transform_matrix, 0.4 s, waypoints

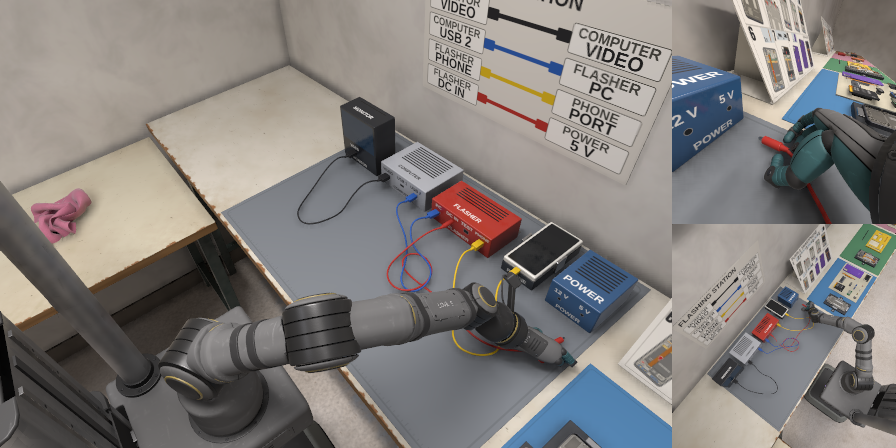R 594 -291 -2, 58 3 -81, 7 -100 1, 12, tips 15 22 90, 14 57 91, 5 36 61. Base. Camera 82 -457 796, 35 62 -70, 81 -58 -11
matrix: 0.811 0.070 0.581 0.594 0.061 -0.998 0.034 -0.291 0.582 0.008 -0.813 -0.002; gripper: 0.012; thumb: 0.015 0.022 0.090; index: 0.014 0.057 0.091; middle: 0.005 0.036 0.061
base: 0.000 0.000 0.000

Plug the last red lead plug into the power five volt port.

matrix: 0.814 0.026 0.581 0.596 0.026 -1.000 0.009 -0.290 0.581 0.007 -0.814 0.001; gripper: 0.000; thumb: 0.015 0.034 0.086; index: 0.017 0.044 0.086; middle: 0.005 0.036 0.059
